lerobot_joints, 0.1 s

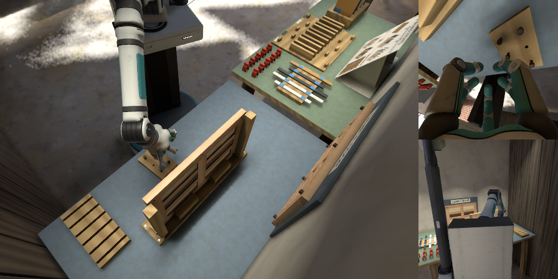R joints 21 50 78 13 73 123, 595 -150 122, -24 33 -91, -87 -50 5, 41, tips 0 -29 147, 27 -8 147, 17 23 147, -17 23 146, -27 -8 146. Torso joints 649. Base. Camera 1084 -243 934, -46 27 -85, 44 90 5
{"j1.pos": 21.4, "j2.pos": 50.2, "j3.pos": 78.0, "j4.pos": 13.3, "j5.pos": 73.0, "j6.pos": 122.9, "grip.pos": 26, "thumb_x.pos": 0.0, "thumb_y.pos": -28.6, "thumb_z.pos": 146.7, "index_x.pos": 26.8, "index_y.pos": -8.5, "index_z.pos": 146.6, "middle_x.pos": 16.6, "middle_y.pos": 22.9, "middle_z.pos": 146.7, "ring_x.pos": -16.6, "ring_y.pos": 23.1, "ring_z.pos": 146.4, "little_x.pos": -26.7, "little_y.pos": -8.5, "little_z.pos": 146.3, "t1.pos": 648.9, "forward.pos": 0.0, "left.pos": 0.0, "turn_left.pos": 0.0}

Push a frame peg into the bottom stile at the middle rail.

{"j1.pos": 19.9, "j2.pos": 50.7, "j3.pos": 79.6, "j4.pos": -0.2, "j5.pos": 67.6, "j6.pos": 135.5, "grip.pos": 26, "thumb_x.pos": 0.0, "thumb_y.pos": -29.1, "thumb_z.pos": 146.9, "index_x.pos": 26.9, "index_y.pos": -8.4, "index_z.pos": 146.5, "middle_x.pos": 16.1, "middle_y.pos": 22.2, "middle_z.pos": 146.8, "ring_x.pos": -16.1, "ring_y.pos": 22.3, "ring_z.pos": 146.4, "little_x.pos": -26.2, "little_y.pos": -8.1, "little_z.pos": 146.3, "t1.pos": 648.9, "forward.pos": 0.1, "left.pos": 0.0, "turn_left.pos": 0.0}
